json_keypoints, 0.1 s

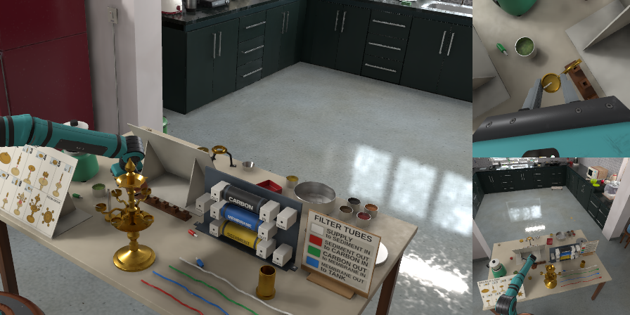R 678 71 106, 5 51 -86, 100 1 6, 35. Base. Camera -71 -1615 1173, 54 70 -46, 81 -59 5
{"arm": {"points": [672.0, 10.0, 208.8, 650.4, 71.0, 104.0, 705.1, 71.3, 107.3]}, "base": [0.0, 0.0, 0.000]}

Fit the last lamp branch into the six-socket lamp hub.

{"arm": {"points": [679.9, -10.8, 238.7, 663.3, 46.1, 133.8, 683.2, 50.7, 135.2]}, "base": [0.0, 0.1, 0.000]}
